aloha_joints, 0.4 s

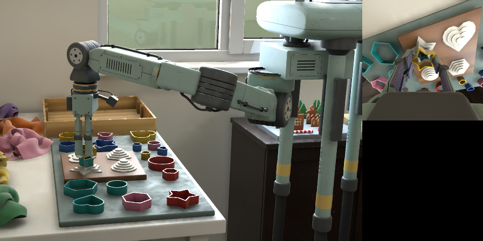R joints -51 106 82 92 -107 -97 -26, 753 24 100, 0 0 -100, -30 -95 0, 45. Torso joints 618. Base. Camera 872 1527 547, -24 -94 -24, -97 24 2
[-0.885, 1.857, 1.434, 1.605, -1.863, -1.691, -0.455, 0.38, 0.618, 0.000, 0.000, 0.000]

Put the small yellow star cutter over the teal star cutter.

[-0.887, 1.849, 1.438, 1.614, -1.857, -1.685, -0.459, 0.33, 0.618, 0.000, 0.000, 0.000]
